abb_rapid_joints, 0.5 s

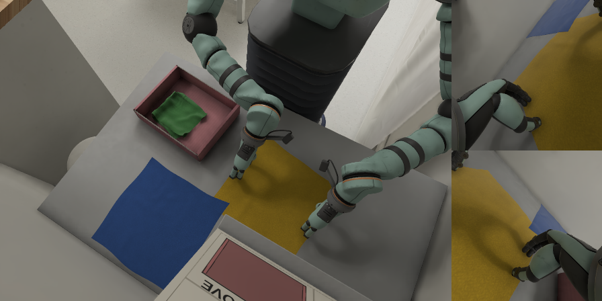R joints 48 6 -66 78 35 -95 108, 454 63 814, 0 0 -100, 100 -3 0, 33, tips 13 17 105, 18 63 105, 3 63 105. L joints 15 42 -24 99 44 -67 46, 475 291 816, 0 0 -100, -100 9 0, 34, tips 13 -17 104, 17 -63 105, 4 -63 105. Torso joints 315. Base. Camera 674 181 1598, -28 -23 -93, -57 82 -3
T_ROB_R: MoveAbsJ [47.7,6.2,-66.1,77.7,35.0,-95.1,107.6], vmax, fine, tool0;
T_ROB_R: g_MoveTo 33.5;
T_ROB_R: Set_thumb [13.0,16.6,104.8];
T_ROB_R: Set_index [17.7,62.6,105.4];
T_ROB_R: Set_middle [3.5,62.8,105.0];
T_ROB_L: MoveAbsJ [14.7,41.9,-24.2,98.7,44.5,-66.7,45.9], vmax, fine, tool0;
T_ROB_L: g_MoveTo 33.5;
T_ROB_L: Set_thumb [12.8,-16.6,104.1];
T_ROB_L: Set_index [17.3,-62.7,105.2];
T_ROB_L: Set_middle [3.9,-62.8,105.2];
Set_torso [314.8];
Set_base [0.0,0.0,0.0];

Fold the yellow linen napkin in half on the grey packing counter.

T_ROB_R: MoveAbsJ [47.6,5.8,-66.5,76.6,34.4,-94.0,107.5], vmax, fine, tool0;
T_ROB_R: g_MoveTo 29.3;
T_ROB_R: Set_thumb [12.8,20.8,104.2];
T_ROB_R: Set_index [17.5,59.8,105.3];
T_ROB_R: Set_middle [3.5,61.8,105.0];
T_ROB_L: MoveAbsJ [14.7,41.6,-24.4,97.6,44.0,-65.6,45.3], vmax, fine, tool0;
T_ROB_L: g_MoveTo 29.1;
T_ROB_L: Set_thumb [12.8,-20.1,104.1];
T_ROB_L: Set_index [17.3,-60.2,105.2];
T_ROB_L: Set_middle [2.9,-60.6,105.1];
